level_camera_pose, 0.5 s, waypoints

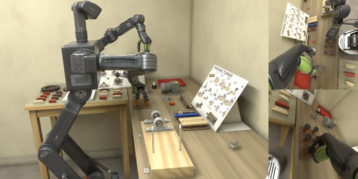R -6 513 1482, 0 100 0, 45 0 89, 14, tips 15 27 124, 15 67 125, 6 44 69, -10 40 62, -21 39 56. L 41 235 1651, -22 94 26, -63 -34 70, 40, tips 15 -19 124, 23 -75 126, 6 -74 125, -10 -41 66, -21 -39 60. Base. Camera 1407, -1 29 96, 100 5 0
R498628620500600500545500589014t500500500i500500500m500500500r500500500l500500500 L510559663478594526437466570040t500500500i500500500m500500500r500500500l500500500 B500500500

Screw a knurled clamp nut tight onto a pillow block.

R502608612500600500537500593000t500509498i501492498m500500495r500501495l500501497 Lt499500500
